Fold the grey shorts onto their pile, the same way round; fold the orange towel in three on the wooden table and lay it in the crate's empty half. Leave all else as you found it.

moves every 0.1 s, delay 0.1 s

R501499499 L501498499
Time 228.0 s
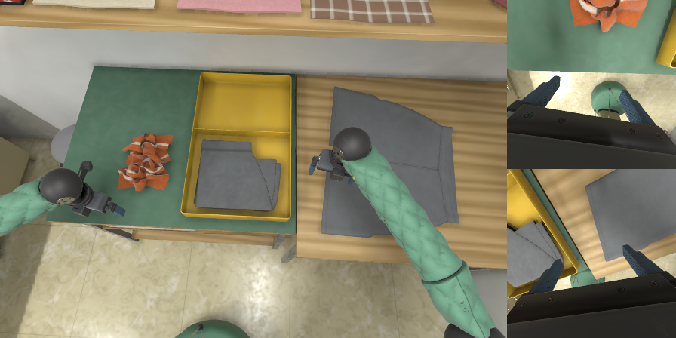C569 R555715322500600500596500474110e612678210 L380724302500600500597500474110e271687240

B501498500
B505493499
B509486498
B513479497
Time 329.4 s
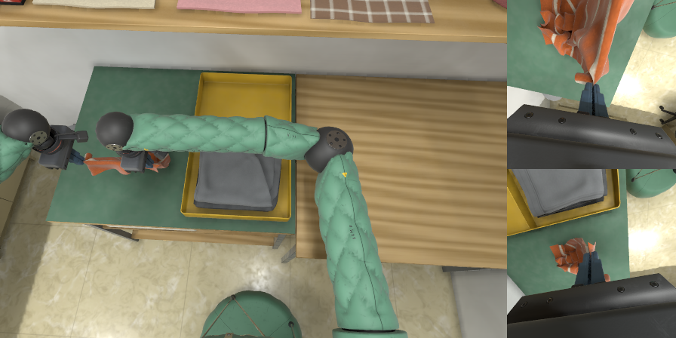C569 R419701329501600505493505400002e544663318 L366701333500600506493506400002e299656223

R500463496507500500500 L503462496506500500500
R501463495506500500500e494460497 L503463496506500500500
R501462495506500500500e496454496 L502462496507500499500e500497495
R502462495506500499500 L502462494506500499500
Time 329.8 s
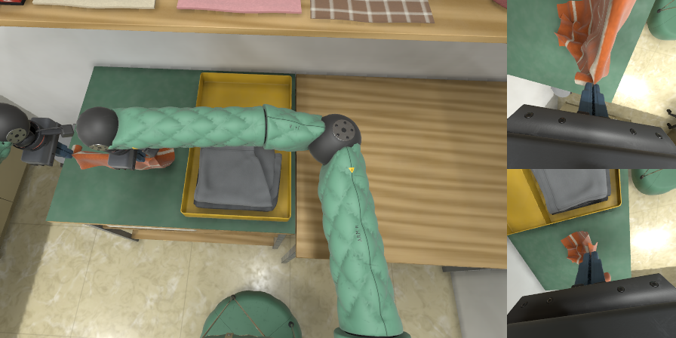C569 R418685328501599515493515401002e543648318 L367685331501599515494515401002e298656220

R502461494506500500500 L502461494506500500500
R503463494506500500500 L502463494506500500500
R504463494507500500500e496464492 L503462495507500500500
R503464493507500499500e498456489 L503464494506500500500
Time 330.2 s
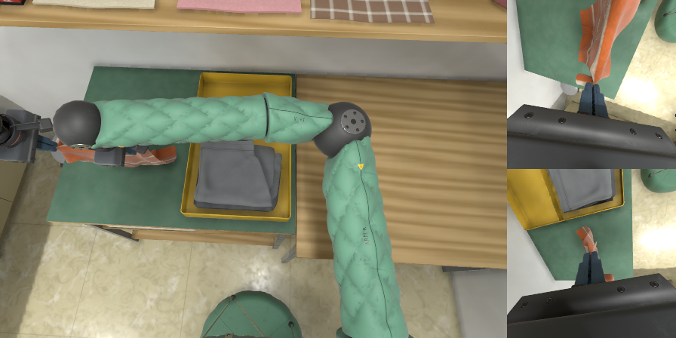C569 R419669326502597524493524403002e544634316 L367669329501597524494525403002e298654218

R504463492506500499500e497464490 L504463492506500500500
R505463491506500500500e498473492 L505463491507500499500
R507465491507500500500 L507465491507500499500
R510465490508500500500e502471489 L509465490507500500500
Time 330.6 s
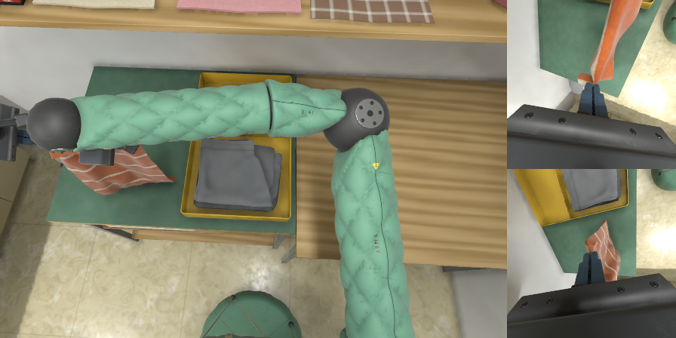C569 R420654323502594533494534406002e545617312 L368654326502594534494534406002e298652216

R512466488508500500500e505459483 L511466488507500500500
R512468487507500499500e505463484 L512469487507500500500
R511474487505500499500e502479490 L511474488506500500500
R508480491504500500500 L509480491505500499500
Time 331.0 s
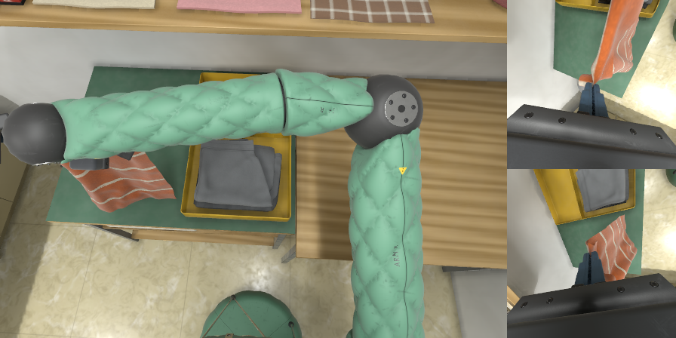C569 R424641318503590543494543410002e549600305 L372641322502590543494543410002e298651216

R506486495503500500500 L507485495503500499500
R504492497 L504491497
hold
hold
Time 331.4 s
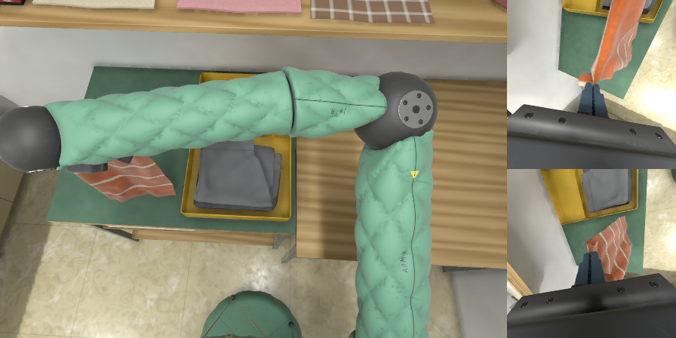C569 R427635316503588547494547412002e551595302 L375635319503588547495547412002e298650217

hold
hold
hold
R502498498 L502498498
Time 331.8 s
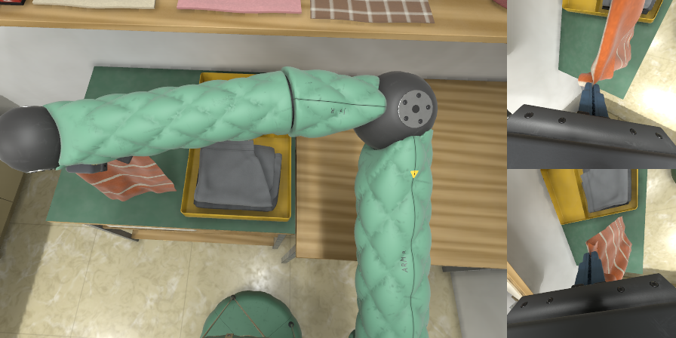C569 R426635316503588547494547412002e550595302 L375635319503588547495547412002e298650217

R503498497 L502498498
hold
hold
hold
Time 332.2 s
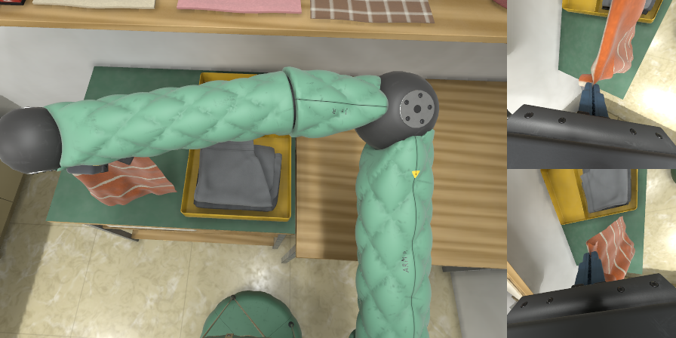C569 R427635315503588547494547412002e551595302 L375635319503588547495547412002e298650217

hold
hold
hold
hold
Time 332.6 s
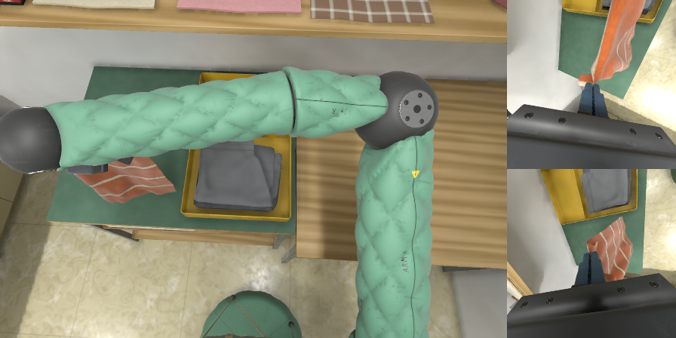C569 R427635315503588547494547412002e551595302 L375635319503588547495547412002e298650216

hold
hold
hold
hold
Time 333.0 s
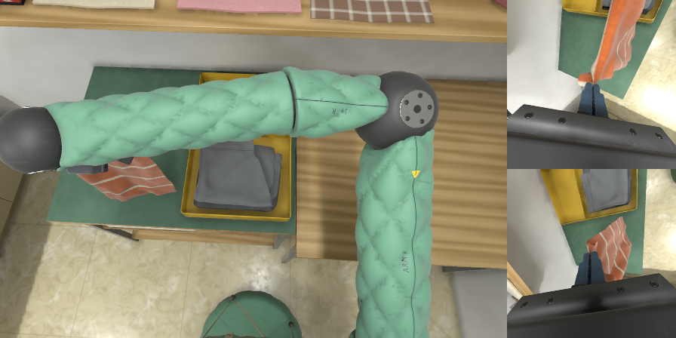C569 R427635315503588547494547412002e551595302 L375635319503588547495547412002e298650217

hold
hold
hold
hold
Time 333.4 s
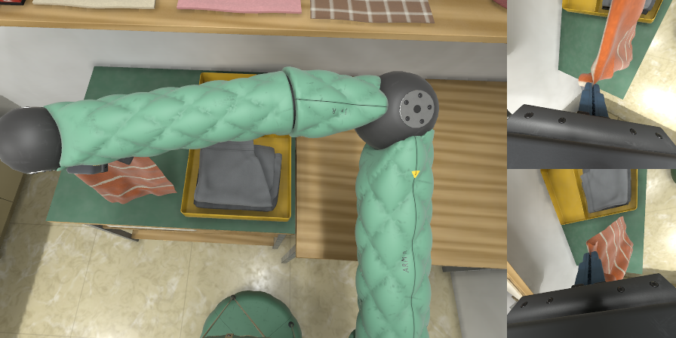C569 R427635315503588546494547412002e551595302 L375635319503588547495547412002e298650217

hold
hold
hold
hold
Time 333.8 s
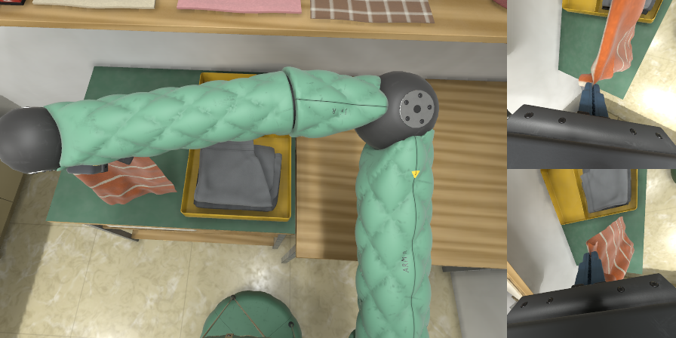C569 R427635315503588547494547412002e551595302 L375635319503588547495547412002e298650217

hold
hold
hold
hold
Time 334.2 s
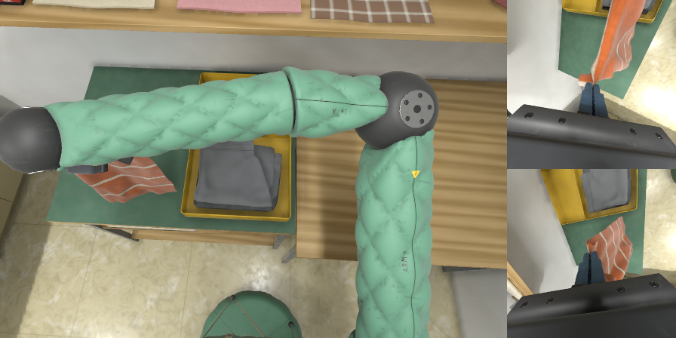C569 R427635315503588546494547412002e551595302 L375635319503588547495547412002e298650217

hold
hold
hold
hold
B501498501
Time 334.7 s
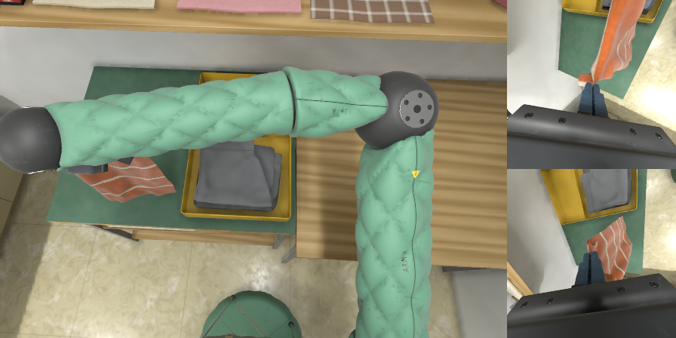C569 R427635315503588546494547412002e551595302 L375635319503588547495547412002e298650217

B502490501
R502499499 B504477500
L507496499501500501500 B506464500
B508453501
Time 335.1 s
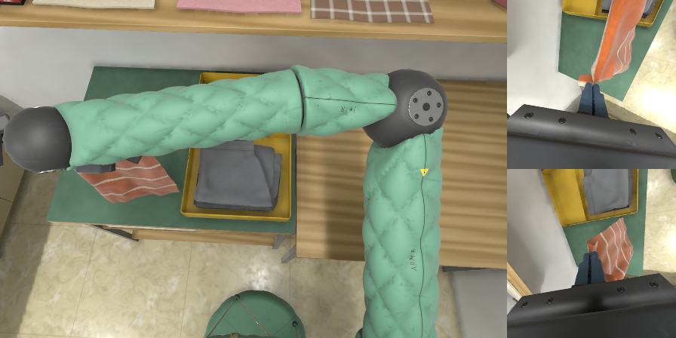C569 R432636316504588547495547412002e556595303 L380636320504588547495547412002e303650218

B510446502
B511442502
B510444500
L494501499 B508450499
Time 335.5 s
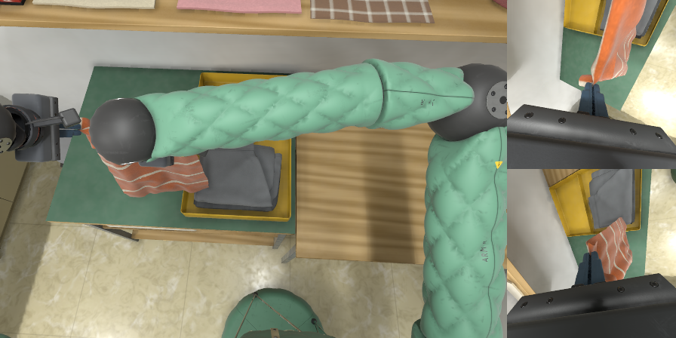C569 R459635319503588546494547412002e580595306 L407634322502588547495548412002e326649220

B506459499
R496499497501500500500 B505470499
B503484499
hold
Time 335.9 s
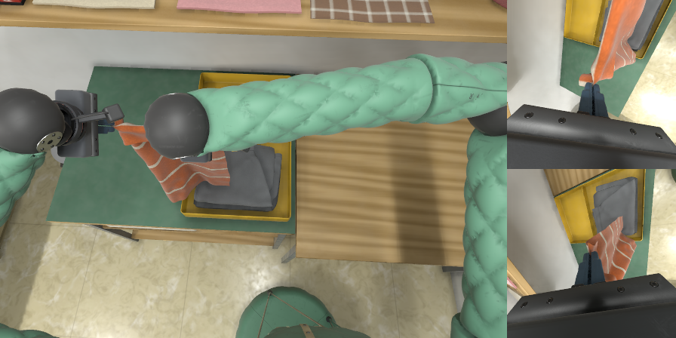C569 R474635320503588547494547412002e595595307 L422635323503588547495548412002e344651219

hold
hold
L505497499
R507497499
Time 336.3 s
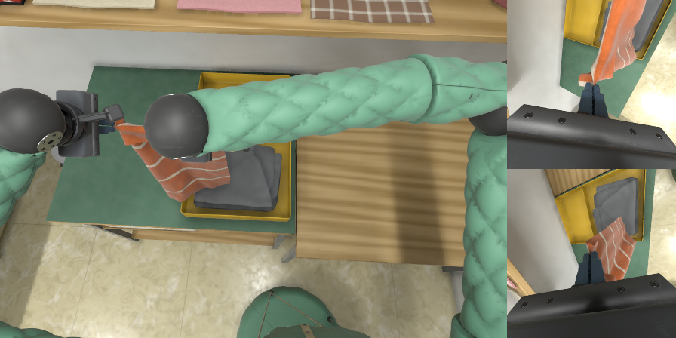C569 R473635320503588547494547412002e598595307 L421635324503588547495548412002e345651220

hold
hold
hold
hold
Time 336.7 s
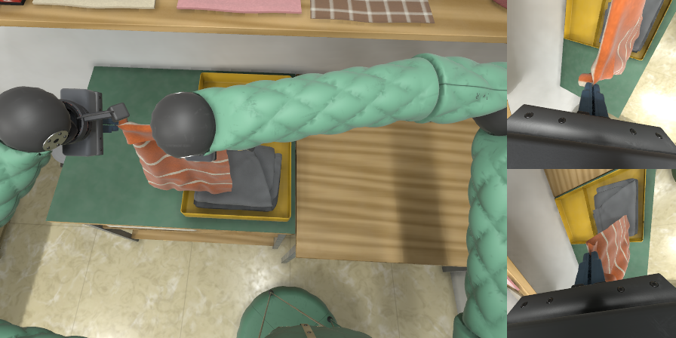C569 R475635321503588547494547412002e599595308 L423635324503588547495548412002e346650221

hold
hold
R513498498 L513498498
R524499497499500500500 L524498497499500500500
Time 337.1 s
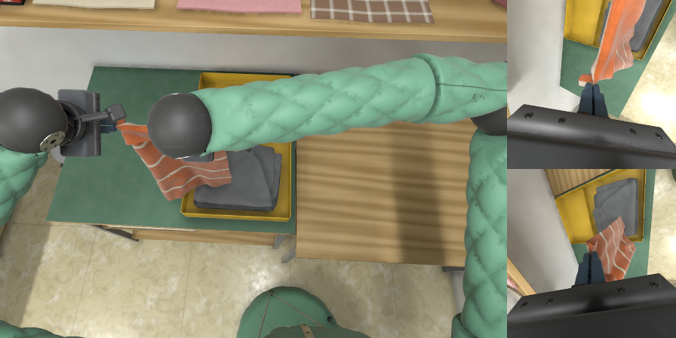C569 R474635320503588547494547412002e598595308 L423635324503588547495548412002e345650221

R535499497 L535499497
R541500496498500500500 L542499496498500500500
R543500495 L544500496
R542500495498500500500 L542500495498500500500
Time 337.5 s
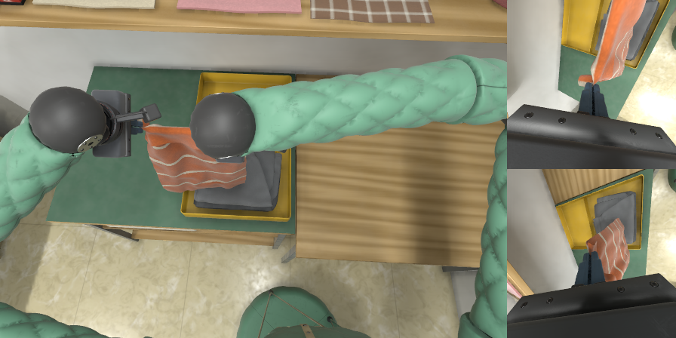C569 R490636319502589545494545411002e612597308 L438635323503589545495546411002e348646231

R542500495 L542500494e511485529
R542501494498500500500 L543501494498501500500e512483529
R542501493e537506494 L543501494
R544501493498500499500e541491483 L544501494498500500500
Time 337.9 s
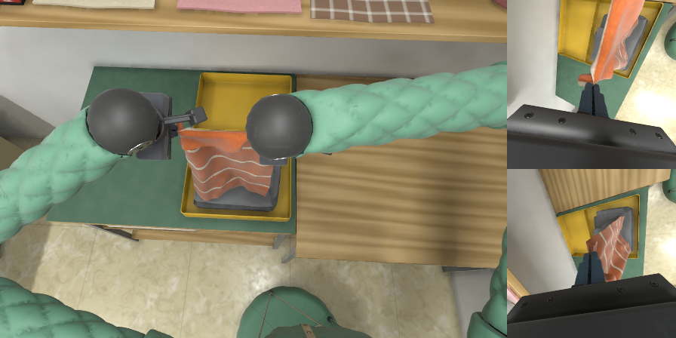C569 R508637317502590543494543410002e630600306 L457637320503590543494543410002e353639243

R544500493e541491481 L544500493498500500500
R542500492498501500500e539504487 L542501492
R542502492498501500500e538512490 L542501492498500500500
R542502493497500500500e538515490 L542501492497500500500
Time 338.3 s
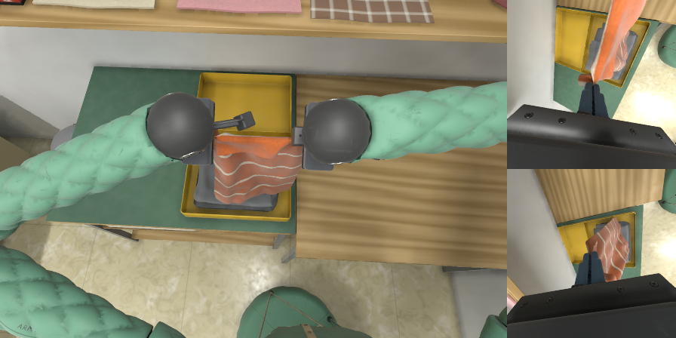C569 R527637314502591541494541409002e649597298 L475638318502591541494541409002e361631258

R543502492497500500500e540516488 L543502492497500500500
R543502491497500500500e539516486 L543502491497500500500
R543502490497500500500e539517485 L543502490497501500500
R544502490497500500500e539519483 L544502490497501500500
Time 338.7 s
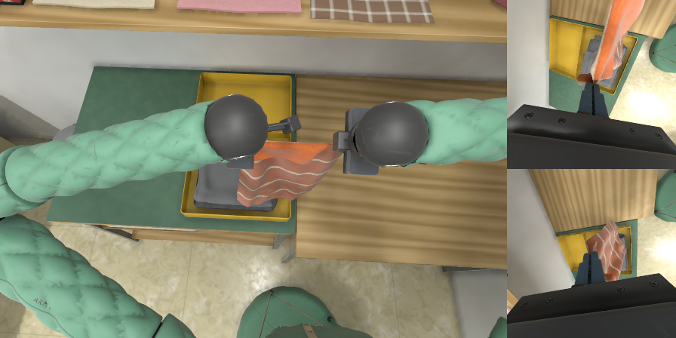C569 R543639312502593537494537407002e667603291 L491639315502593537494537407002e373622272

R543503491497500500500e538518480 L543503491497500500500
R542503491496500500500 L543503491497500500500
R541503491497500500500 L542503491497500500500
R542504490497500500500 L541505490497500500500
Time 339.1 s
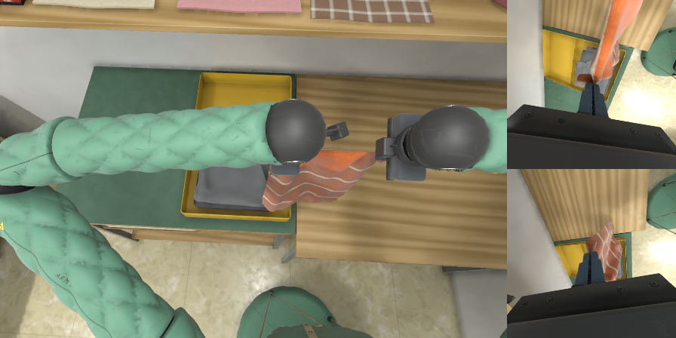C569 R562641308502595533494533406002e685609281 L511641311501594533494533406002e388615286

R542505490497500500500 L541505490497500499500
R541506490497501499500e533520472 L541505490497500499500e538491526
R539506490496501499500e531518471 L540506490497500500500e539491525
R538506490496500500500e530521471 L538506490497500500500e539494524
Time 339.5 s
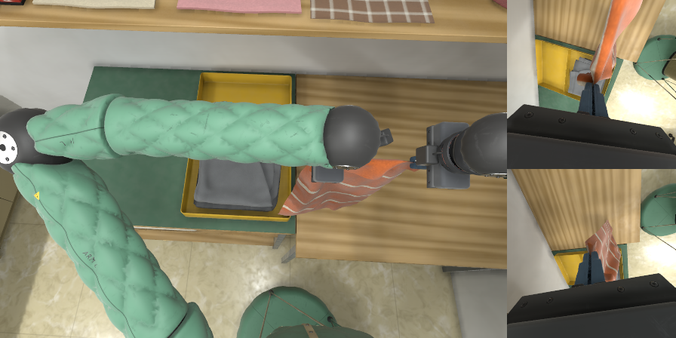C569 R581644304502596529494529404002e700618268 L529644307502596528494528404002e405609298

R538509490496500500500e529524470 L538509490496500500500e538498523
R538512490496500500500e527525469 L538512490495500500500e539501523
R536515491495500500500e525525469 L537515490495500500500e538505523
R535517491495500500500e523524469 L535518490495501499500e537507520
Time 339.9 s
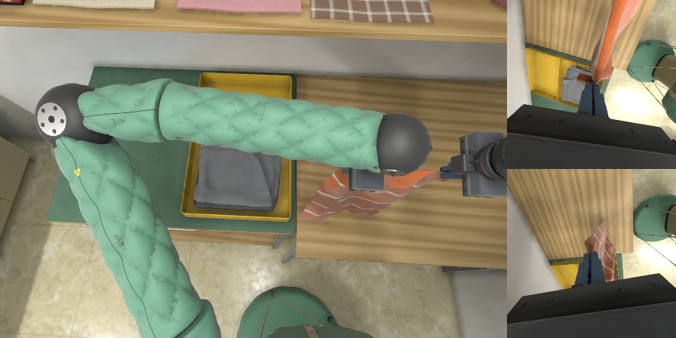C569 R601649299501598522494522403002e714627253 L549649302501598521494521402002e423606307

R531517491496500500500e519523471 L530518491496501499500
R526515491496500500500e516520474 L526515492497500500500
R519511493497500499500 L520511494497500500500
R513508495498500499500 L513509495
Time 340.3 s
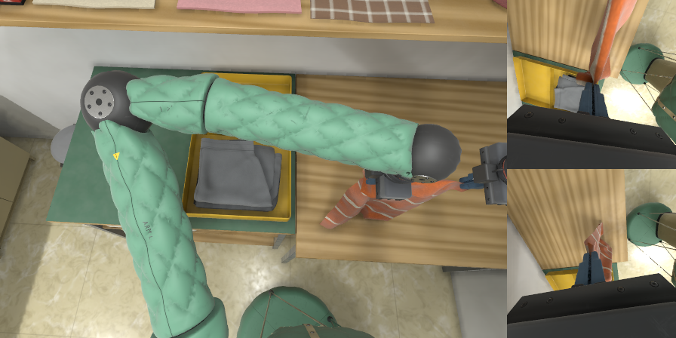C569 R613656296500599516494516401002e723636239 L561656299500599516494516402002e438607314

R506504497 L505505497499500499500
L501500498
hold
hold
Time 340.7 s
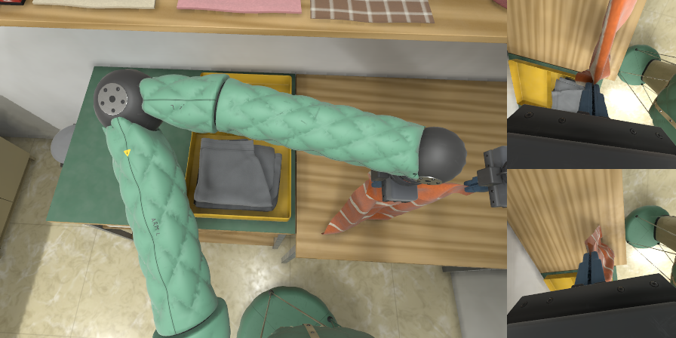C569 R617659295501599514494514401002e725638235 L565659298501599514494514401002e442608316

hold
hold
R498499499 L498499499
R497499500 L497500500
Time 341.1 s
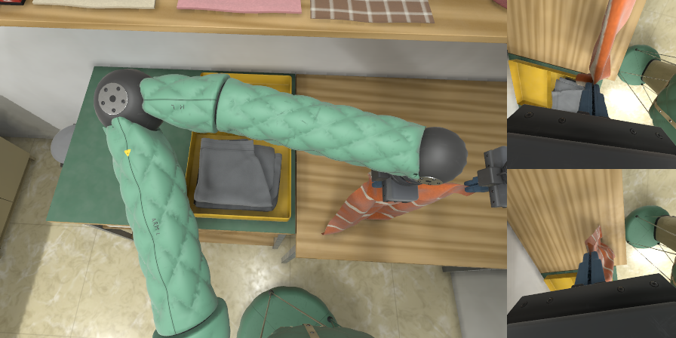C569 R617659295501599514494514401002e725638235 L566659298501599514493514401002e442608316

hold
hold
hold
hold
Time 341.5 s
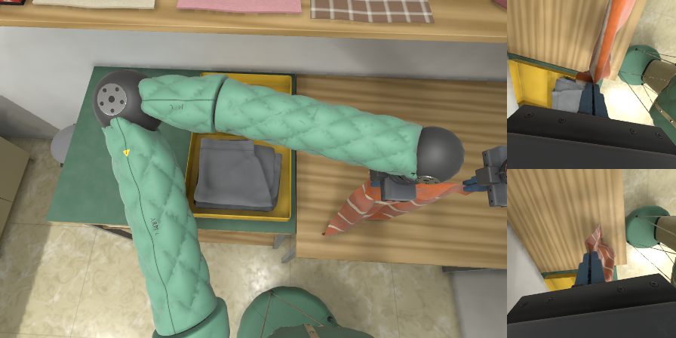C569 R617659295501599514494514401002e725638235 L565659299501599514494514401002e442608316

hold
hold
hold
hold
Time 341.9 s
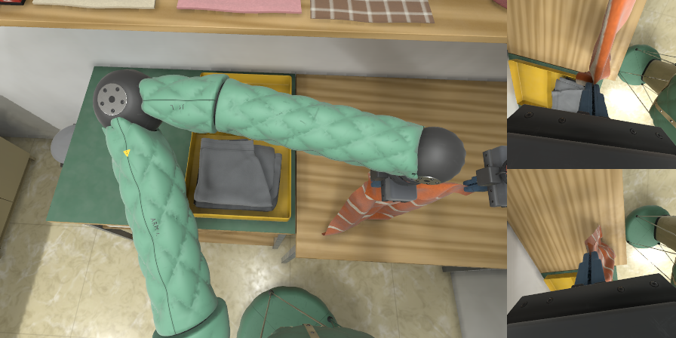C569 R617659295501599514494514401002e725638235 L565659298501599514494514401002e442608316

hold
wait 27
R499503504499500500500 L499503504499500500500
R500508510498500500500 L499509510
R500514516497500501500 L500514516498500500500
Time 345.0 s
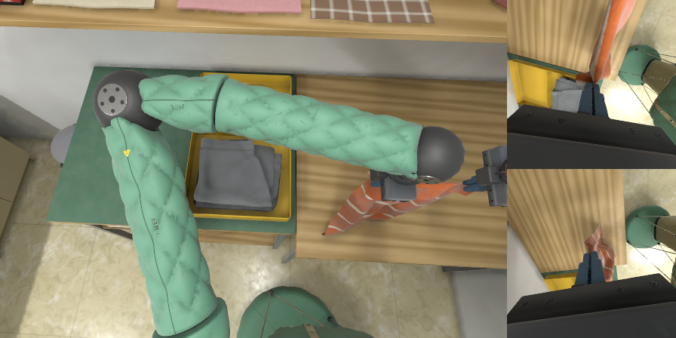C569 R617660296501599514494514401002e725639236 L565660299501599514493514401002e442609317

R500517519 L500517519497500500500
R500518521498500500500 L500519521497500500500
R500518521497500500500 L500518521498500500500
R500517521498500500500e495506512 L500517522498500500500
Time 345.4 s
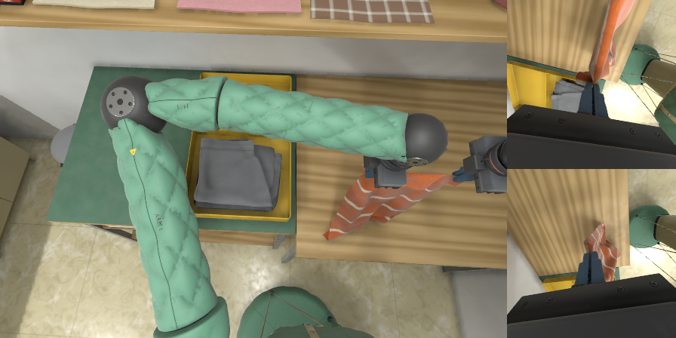C569 R618667305500600510494510401002e724642240 L566668308500600509493509401002e441617319

R500516521499500500500e495506512 L500516521
R500515522499500500500e494507514 L500516522499499500500
R500516523498500500500e494507515 L500516523499500500500
R500517523e493507515 L500517523498500500500
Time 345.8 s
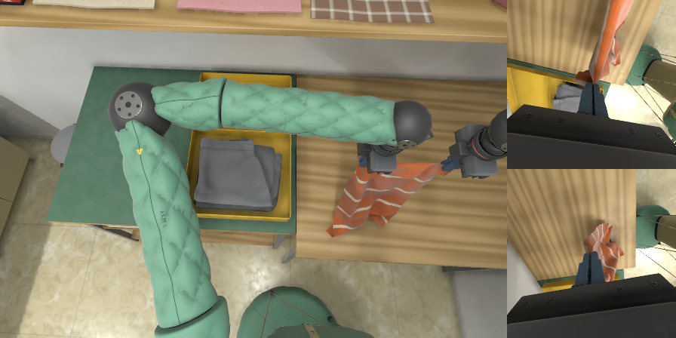C569 R618676315500600506494506400002e722644245 L567676318500600507494507400002e441623321

R500516524499500500500 L500517523e504515505
R500516523499501500500 L500517523499500500500e505514505
R499517521499500500500 L500516522499500500500
R500518521 L500518521499500500500
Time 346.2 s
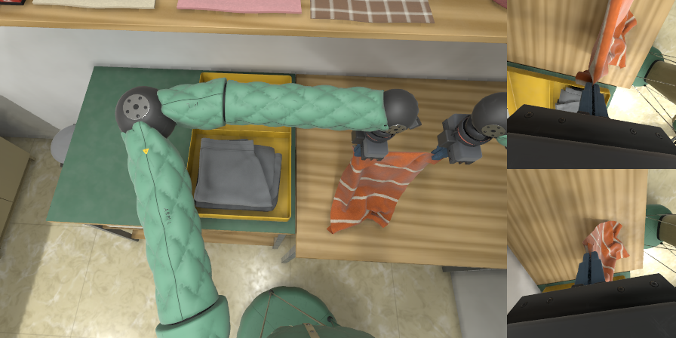C569 R619684326500600503493503400002e719646250 L567684329500600504494504400002e441629323

R500518522500500500500 L500518521
R500519521499500500500 L500519521
R500519520 L500519521500500500500
R500519521 L500520521499500500500
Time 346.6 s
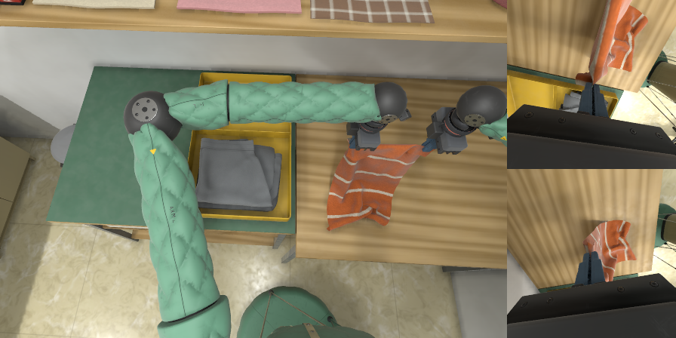C569 R620693336500600502494502400002e717650255 L568692339500600503494503400002e442635325

R500519520500500500500 L500520520e506514504
R500520520 L500520520
R500519520 L500519520500500500500
R500519520500500500500e490506515 L500519520499500500500
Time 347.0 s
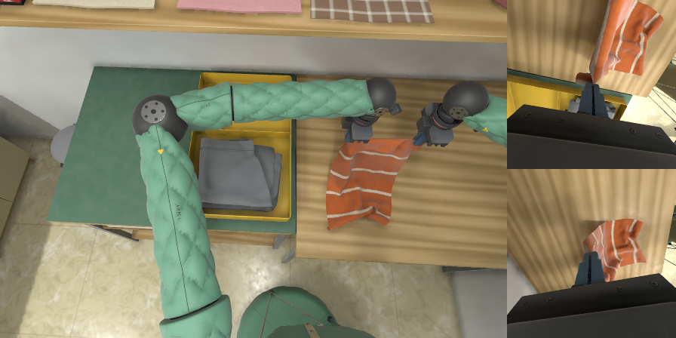C569 R620701344500600501494501400002e714654260 L568701348500600501494501400002e444641326

R500520521499500500500 L500520520
R500518520 L500520520
R499519520 L500519520e510513504
R500519520 L500519520
